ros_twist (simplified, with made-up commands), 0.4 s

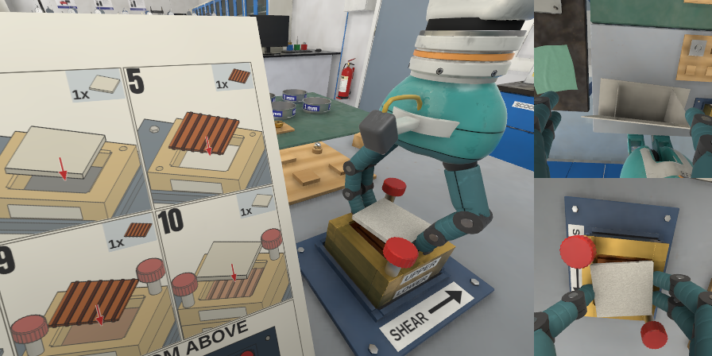R 301 -244 81, 0 -1 -100, 99 14 0, 55, tips 0 -36 145, 12 36 146, -12 36 146. L 504 206 425, 0 0 -100, 0 -100 0, 126, tips 0 75 145, 12 -74 147, -12 -74 147. Base. Head -25 33. Camera 189 -38 257, 76 -35 -54, -42 -91 0

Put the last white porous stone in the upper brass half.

right_twist: {linear: {x: 0.000, y: 0.000, z: -0.001}, angular: {x: 0.00, y: 0.00, z: -0.29}}
right_gripper: {position: 0.040}
right_thumb: {thumb_x: 0.000, thumb_y: 0.000, thumb_z: 0.000}
right_index: {index_x: 0.000, index_y: 0.000, index_z: 0.000}
right_middle: {middle_x: 0.000, middle_y: 0.000, middle_z: 0.000}
left_twist: {linear: {x: 0.000, y: 0.000, z: 0.000}, angular: {x: 0.00, y: 0.00, z: 0.00}}
left_gripper: {position: 0.126}
left_thumb: {thumb_x: 0.000, thumb_y: 0.000, thumb_z: 0.000}
left_index: {index_x: 0.000, index_y: 0.000, index_z: 0.000}
left_middle: {middle_x: 0.000, middle_y: 0.000, middle_z: 0.000}
cmd_vel: {linear: {x: 0.000, y: 0.000}, angular: {z: 0.000}}
head: {pan: 0.00, tilt: 0.00}
